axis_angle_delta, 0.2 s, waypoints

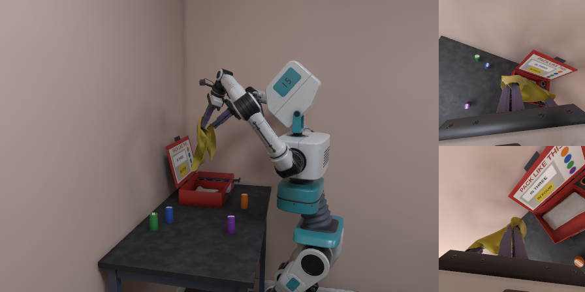R 511 -1 458, 60 48 -64, -30 -61 -74, 4. L 494 156 480, 49 -10 -86, 54 -75 39, 2. Base. Camera -253 1498 669, 43 -88 -19, -90 -44 0

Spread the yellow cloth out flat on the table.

right position: 0.0 0.1 0.1; rotation: -0.56 0.72 0.41 0.5; gripper: 0.0
left position: 0.0 0.0 0.0; rotation: -0.93 0.29 0.22 0.4; gripper: 0.0
base: 0.0 0.0 2.8
